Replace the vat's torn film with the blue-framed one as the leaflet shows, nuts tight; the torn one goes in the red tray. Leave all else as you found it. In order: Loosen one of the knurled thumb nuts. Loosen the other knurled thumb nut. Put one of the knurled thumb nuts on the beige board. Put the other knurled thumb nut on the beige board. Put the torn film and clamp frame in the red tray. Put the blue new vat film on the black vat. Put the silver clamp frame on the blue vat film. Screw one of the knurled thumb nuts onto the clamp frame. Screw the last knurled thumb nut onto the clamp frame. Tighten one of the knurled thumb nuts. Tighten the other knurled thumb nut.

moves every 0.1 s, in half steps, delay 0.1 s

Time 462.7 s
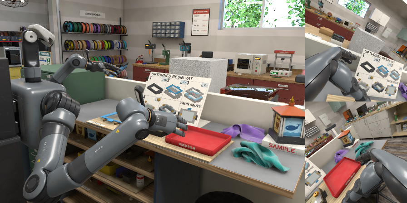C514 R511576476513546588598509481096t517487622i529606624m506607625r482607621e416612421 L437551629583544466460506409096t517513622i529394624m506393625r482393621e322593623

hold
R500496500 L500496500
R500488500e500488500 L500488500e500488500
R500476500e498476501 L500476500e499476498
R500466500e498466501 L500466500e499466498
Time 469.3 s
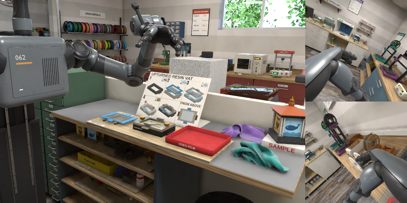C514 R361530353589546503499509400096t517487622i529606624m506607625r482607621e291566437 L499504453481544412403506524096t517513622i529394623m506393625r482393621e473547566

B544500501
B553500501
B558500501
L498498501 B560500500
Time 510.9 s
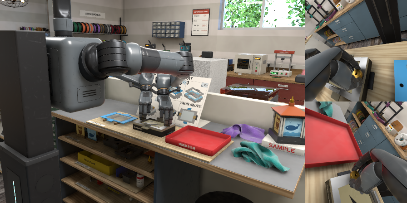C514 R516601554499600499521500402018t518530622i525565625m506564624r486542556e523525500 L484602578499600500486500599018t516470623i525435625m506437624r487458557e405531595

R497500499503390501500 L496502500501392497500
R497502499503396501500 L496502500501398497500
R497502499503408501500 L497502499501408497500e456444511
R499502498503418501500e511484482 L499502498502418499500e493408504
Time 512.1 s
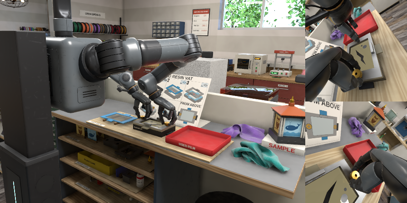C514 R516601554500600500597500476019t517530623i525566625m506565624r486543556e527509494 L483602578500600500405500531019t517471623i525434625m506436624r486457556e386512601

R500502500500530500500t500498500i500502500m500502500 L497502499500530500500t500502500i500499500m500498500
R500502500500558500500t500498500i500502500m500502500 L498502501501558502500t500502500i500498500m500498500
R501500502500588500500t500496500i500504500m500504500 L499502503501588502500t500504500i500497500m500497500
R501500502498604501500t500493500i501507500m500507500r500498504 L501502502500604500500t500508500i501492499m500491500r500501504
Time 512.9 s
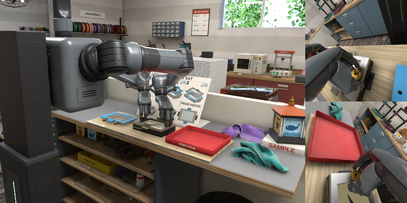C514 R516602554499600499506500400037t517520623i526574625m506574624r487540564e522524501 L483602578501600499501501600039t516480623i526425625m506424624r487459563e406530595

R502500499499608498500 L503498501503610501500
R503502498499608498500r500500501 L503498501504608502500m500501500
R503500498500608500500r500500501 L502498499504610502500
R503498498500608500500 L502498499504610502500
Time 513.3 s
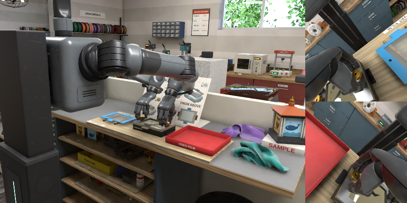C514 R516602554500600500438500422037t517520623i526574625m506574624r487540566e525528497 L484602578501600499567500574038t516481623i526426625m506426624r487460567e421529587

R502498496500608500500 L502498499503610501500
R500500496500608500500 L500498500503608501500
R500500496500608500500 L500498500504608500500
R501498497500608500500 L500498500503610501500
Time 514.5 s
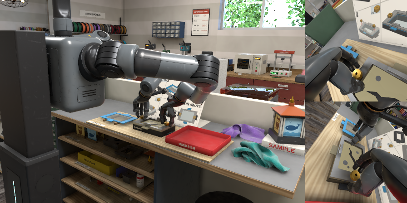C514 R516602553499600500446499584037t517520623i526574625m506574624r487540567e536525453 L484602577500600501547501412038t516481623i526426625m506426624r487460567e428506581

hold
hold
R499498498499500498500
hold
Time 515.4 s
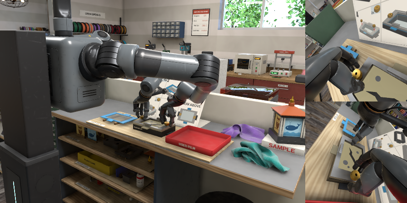C514 R516602553500600500446500584037t517520623i526574625m506574624r487540567e536525452 L484602577500600501548501412038t516481623i526426625m506426624r487460567e428506581

R498500501500490500500t500511500i499489499m500489500 L500500500499490498500t500489500i499507499m500511500
R498500501500480500500t500505500i500500499m500495500 L500500500500480500500t501496500i500501500m500505500
R502500499500464500500t500498500i500497499m500500499 L502500499501464502500t501500499i500502499m500500499
R503500501500434500500t500503499i500495499m500499499r500500499 L503500501500434500500t501495498i500505499m500502498r500500498
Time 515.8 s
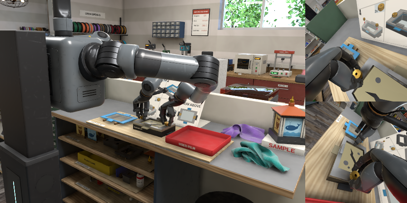C514 R516602553500600500435500576021t517528624i525567625m506565625r487540567e536527455 L484602577500600500559500419021t516472624i525434625m506436625r487460567e429509581

R501500502500406500500t500508498i499492499m500496498r500500497 L503500501500406500500t501492498i499506499m500504498r500500497
R502500503501396502500t501510497i499491498m500494498 L501500502500396500500t501492498
R501500502503392501500t501510497r500500497 L500500500500392500500t501492498i500506498m500506498r500500497
R501500502502390499500i499490498m500495499r500500497 L500500500500392500500t502491498i499507498r500500497
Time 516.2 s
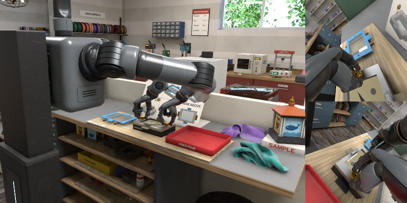C514 R516602553499600500404499527018t517530623i525566625m506564624r487540564e534532468 L484602577500600500594500466019t516471623i525436625m506435624r487460564e431517579

R501500502501392497500t501510498r500500497 L500500500500394500500t502490498m500506498r500500497
R501500502501390497500r500500497 L500502500499392498500r500500497
R501500502501390497500i499490497r500500497 L498502501502390499500r500500497e455522535
R501502502501392497500 L498502501502392499500t501490497
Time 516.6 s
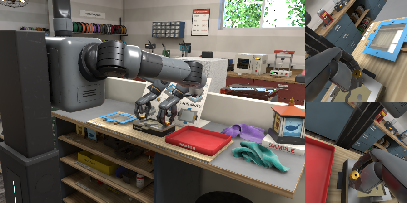C514 R516602554499600501416499446018t517530623i525565625m506563624r487540561e528532489 L484602578500600499588500547019t517471623i525436625m506436624r487460560e428527582

R501502502502392499500r500501498 L500502500500392500500r500499498
R501502502502392499500 L498502501499392498500
R501502502501390497500 L498502501499392498500
R501502502502392496500r500501499 L498502501500392500500r500499499
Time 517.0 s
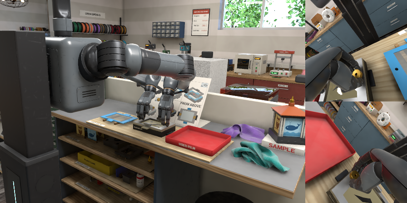C514 R516601554499600500492500400018t517529623i525565625m506563624r487541558e523525500 L484602578500600500515500599018t516471623i525436625m506436624r487459558e407530594

R501502502503390498500e502452503 L498502501500390500500
R501502502503392501500 L498502501499394498500
R501502502503392501500 L498502501501394497500e419462519
R500502500503402501500 L498502501502404499500
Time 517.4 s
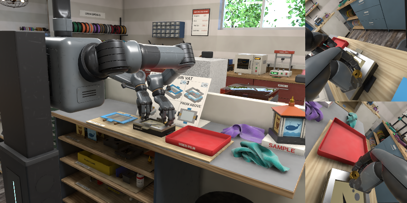C514 R516601554499600500560500420018t517529623i525565625m506563624r487542557e524517500 L483602578499600500446500584018t516471623i525436625m506436624r487458557e392528599

R500500500503414501500e511478482 L500502500502414499500e480424505
R501500502503430501500e511468475 L498502501500432500500e506414499
R500502500503462501500 L498500501499466498500
L498500501500490500500
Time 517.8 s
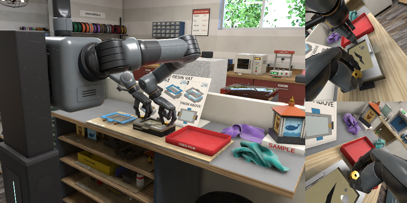C514 R516601554500600500596500473018t517529623i525565625m506562624r487542557e527509494 L484602577500600500406500533018t516471623i525436625m506436624r487458557e386513601

R499500503t501508498i499493499m500499500r500501499 Lt501493499i500504499m500504499r500499499
Rt501509497i499493498m500499499
R499502503500502500500t501505499i500495499 L498502501502502499500t501496499i500503499m500503499
R499504503500504500500t500501500i500499500m500499500r500499501 L497504502502504499500t500499500i500501500m500501500r500501501
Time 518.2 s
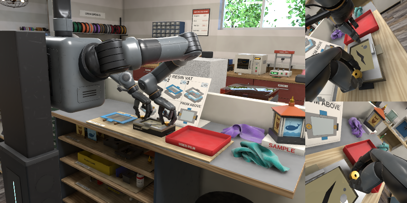C514 R516601554500600500597500478018t517529623i525565625m506563624r486543556e527508494 L483602577500600499404500529019t516471623i525436625m506435625r486457556e387510601

R498502505500512500500t500499500i500501500m500501500 L496504505500512500500t500501500i500499500m500499500
R498502505498524501500t500499500i500502500 L498504504500526500500t500501500i500499500m500499500
R500504504498544501500t501498500i500502500m500502500 L498506504501546502500t500502500i500498500m500498500
R499502503499574498500t501498500i500503500m500502500 L499504503501574502500t500503500i500498500m500498500
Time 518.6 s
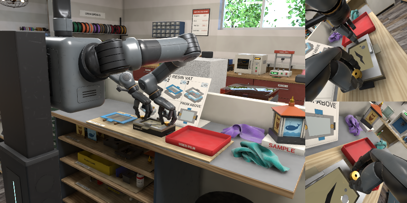C514 R516601554500600500593500464022t516527624i525566625m506565624r487542557e526511497 L483602578500600501410500543022t516472623i525433625m506434625r487458557e385518601

R499502503499598498500t500493500i501507499m500508500r500499503 L501502502498596501500t500507500i501493499m500492499r500501503
R499502503500606500500i501507499m500509500r500499505 L501500502498606501500i501493499r500501505
R503500501500606500500m500508500r500498506 L503500501500608500500m500495500r500501505
R504500500497608499500i500502500m500503500r500499505 L505498497500608500500t501502500i500498500r500501506
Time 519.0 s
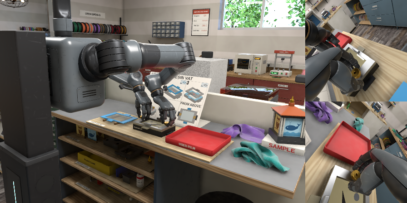C514 R516602555500600500554500416034t517521624i526572625m506572624r487541560e523518501 L483602579500600500452500588034t516478623i526427624m506427624r487459560e393527599

R503500498497608499500m500499500r500500504 L505498497501608502500
R503500498500606500500r500500503 L503498498503608501500i500501500r500500503
R503500498500606500500m500499500 L502498499503608501500r500500502
R502500499500606500500 L502498499504608502500
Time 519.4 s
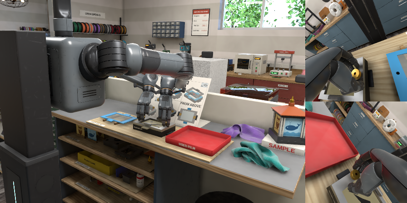C514 R516602555500600500474500403038t516520624i526574624m506574624r487540566e523527500 L484602578501600499532501595038t517480623i526425624m506426625r487460565e414529591

R503500498499608498500 L502498499504610502500
R502500496499608498500 L502498499504610500500
R500500496500608500500 L502498499504610500500
R500498496500606500500 L499498498503608501500
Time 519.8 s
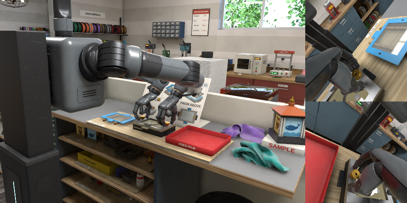C514 R517602554500600499411500454038t516520624i526574624m506574624r487540566e529533488 L484602578501600499592500540038t517480623i526426624m506426625r487460567e428525582

R501498497500608500500 L500498500503608501500e516448488
R499498498502608499500 L500500500503610501500
R498500497501608497500 L499498498503610501500
R497500495499608498500e511462413 L497498499500608500500
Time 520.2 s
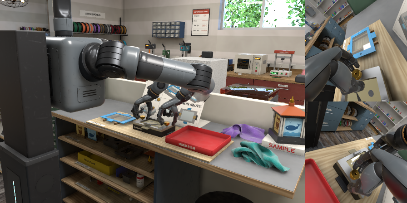C514 R517602554500600499410501544038t516520624i526574624m506574624r487540566e535532461 L484603577500600500586500450038t517480623i526426624m506426625r487460567e431512579

R495498496502594499500 L497498499500592500500
R496496500504554500500 L497500499501554502500
L498500501
L501500502500500500500
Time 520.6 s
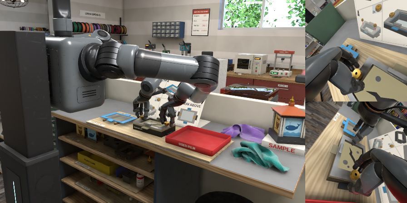C514 R516602553500600500446500584038t516520624i526574624m506574624r487540566e536526453 L483602577500600500548500412038t517480623i526426624m506426625r487460567e429505581

R500502500
hold
Rt500501500m500499500 Lm500501500
R496498498t500507500i499494500m500494500 L499500498t500494500i499506500m500507500
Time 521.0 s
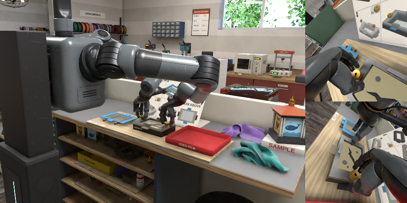C514 R516602553500600500446500584038t516520624i526574624m506574624r487540566e536526453 L484602577500600500548500412038t517480623i526426624m506426625r487460567e429505581

R498498497499498498500t500512500i499489500m500488500 L502500499499498498500t500489500i499511500m500512500
R499500498499496498500t500511500i499488500m500489500 L502500499499494498500t500489500i499511500m500511500
R500500500500492500500t501503500i500499500m500499500 L502500499500492500500t500499500i500499500m500501499
R499500498500482500500t501504499i500499499m500500499r500500498 L501500497500484500500t500497499i500500499m500501499r500499498
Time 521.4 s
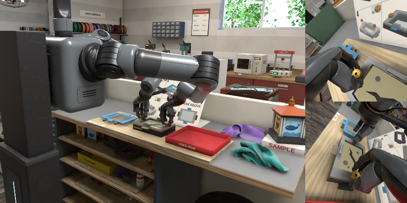C514 R516602553500600500445500583020t516529624i525566625m506565625r487540566e536525453 L484602577501600500550500413020t517472623i525434625m506435625r487460567e429505581

R501500497500470500500t501510497i500497498m500498498r500500497 L501500497500472500500t501492498i500502499m500503498r500500497
R502500499500444500500t501510497i500495499m500496498 L501498502500444500500t501490497i500505499m500505498r500500497
R501500502500414500500t500511497i499492498m500493498r500500497 L501498502500412500500t501491498i499506499m500506498r500500497
R500500504500398500500t500509497r500500497 L501500502500396500500r500500497
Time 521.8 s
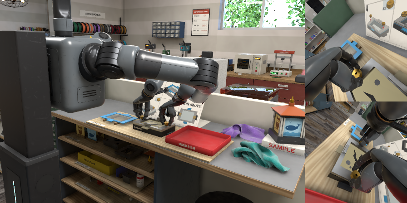C514 R516602553501600500420501560019t517531623i525567625m506566624r487540564e535531461 L484602577500600500576500435019t517469623i525433624m506435624r487460564e431512579

R499500503500392500500r500500497 L501500502500392500500t501491498i499507499r500500497
R499500503500392500500t500510497r500500497 L499498503499394498500r500500497
R499500503500390500500 L498500501499392498500r500500497
R499500503502390499500m500495498r500501497 L498500501500392500500t502491497
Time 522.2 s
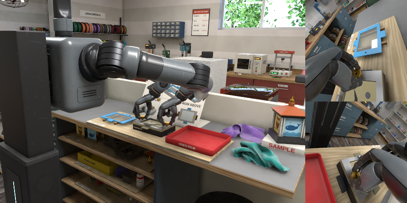C514 R516602553500600500400500492018t517530623i525566624m506564624r487540560e532533477 L484602577500600500600500501018t516469623i525434625m506436624r487460560e431521579

R498500504501392497500 L498500501500394500500r500499498
R497500502501390497500 L498500501501392497500
R497500502499390498500r500501499 L498500501501392497500e432508550
R497500502499392498500 L497500502499392498500m500504499r500499499
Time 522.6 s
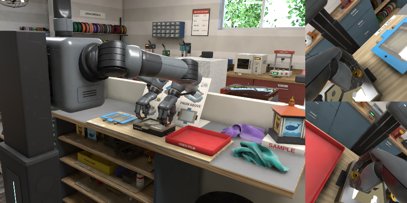C514 R516602554500600500439500421018t517530623i525566624m506564624r487541557e526530494 L484602578500600500566499575018t517470623i525434625m506437624r487459558e423528586

R496500500502390499500 L496500500499390498500
R497500499502392499500 L497502499500392500500
R497500499502390499500 L497500499500392500500
R496500498502390499500e507448496 L497500499501392497500
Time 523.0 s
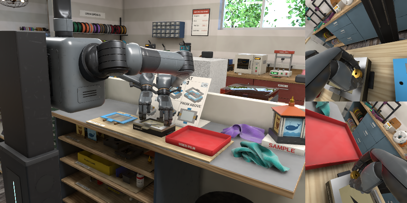C514 R516602554500600500516500401018t517530623i525566624m506564624r487542557e523523501 L484602578500600500490499599018t517470623i525434625m506437624r487458557e404528596

R496500498500392500500 L497502499501392497500
R498500497501398502500 L496500498499398498500
R498500497501408502500e511474482 L496500498501410497500e471428505
R500500496503422501500 L498500497502424499500e510404497
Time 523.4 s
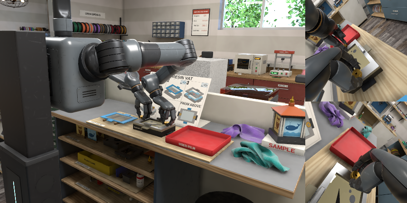C514 R516601554500600499583499444018t517530623i525566624m506564624r487542557e525513498 L483602578499600500421500561018t517470623i525434625m506437624r487458557e386522601

R500500496503454501500e508474482 L497500499502458499500
L497500499500488500500
hold
hold
